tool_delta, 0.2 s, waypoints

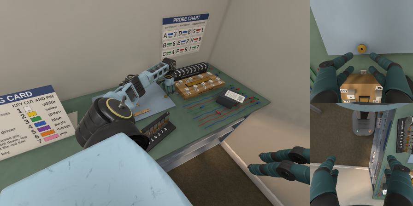R 219 212 -1, 0 100 0, -51 0 86, 112, tips 19 -66 131, 19 66 131, -19 66 131, -19 -66 131. L 101 556 636, 8 100 3, -41 0 91, 36, tips 18 26 131, 19 -26 131, -19 -26 131, -19 26 131. Base. Head 59 47. Camera 618, 0 73 68, 100 0 0

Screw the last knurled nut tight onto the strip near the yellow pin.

R500500500 L502500512500500500501i500500501r500501500
